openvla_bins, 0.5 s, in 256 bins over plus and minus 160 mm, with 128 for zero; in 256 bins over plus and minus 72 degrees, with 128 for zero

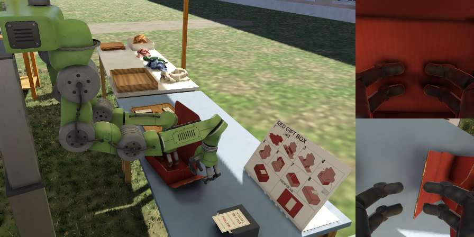R 96 236 1149, -15 82 55, -65 -50 57, 27, tips 18 -23 130, 18 20 129, -18 20 129, -18 -27 130. L -50 231 1435, -3 89 45, -51 -40 76, 29, tips 18 22 131, 18 -23 130, -18 -23 131, -18 22 131. Base. Camera 848, 3 -89 -45

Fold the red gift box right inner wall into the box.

145 157 109 128 143 136 59 128 124 130 128 138 133 128 139 133 128 122 132 128 128 128 128 128 128 77 128 128 128 128 128 128 128 128 128 128 128 128 128 128 128
